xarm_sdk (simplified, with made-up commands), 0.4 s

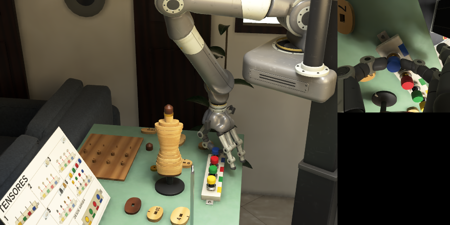R 296 63 54, 0 0 -100, -100 8 0, 22, tips 0 -24 158, 30 95 176, 0 21 160, -30 98 176. Base. Camera -520 1336 981, 56 -69 -45, -78 -63 -1
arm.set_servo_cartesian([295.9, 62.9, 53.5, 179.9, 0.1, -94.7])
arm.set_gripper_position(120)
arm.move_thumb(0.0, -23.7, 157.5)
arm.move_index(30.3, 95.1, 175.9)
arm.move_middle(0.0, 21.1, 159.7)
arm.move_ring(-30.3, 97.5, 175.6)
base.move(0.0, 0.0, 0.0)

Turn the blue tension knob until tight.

arm.set_servo_cartesian([295.8, 63.0, 53.4, 179.9, 0.0, -95.8])
arm.set_gripper_position(37)
arm.move_thumb(0.0, -7.5, 148.2)
arm.move_index(30.3, 95.5, 175.7)
arm.move_middle(0.0, -4.9, 144.0)
arm.move_ring(-30.3, 97.3, 175.7)
base.move(-0.2, 0.1, 0.0)
